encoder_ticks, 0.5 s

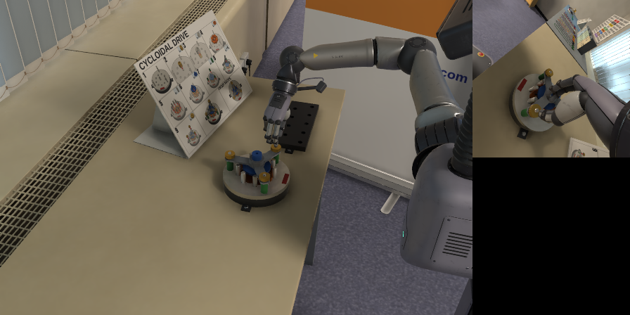R joints 146 73 27 93 140 69 103, 444 -303 125, 1 0 -100, 21 98 0, 26, tips 9 19 104, 18 60 106, 4 55 104, -8 35 48. Torso joints 754. Base. Camera 233 772 903, 23 -76 -61, -96 -29 0
3709,2877,2351,3102,3643,2833,3218,26,9,19,104,18,60,106,4,55,104,-8,35,48,754,0,0,2048

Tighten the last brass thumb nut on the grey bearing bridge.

3783,2876,2433,3241,3607,2843,3421,80,12,-7,104,20,84,106,5,86,105,-8,34,55,753,0,0,2048
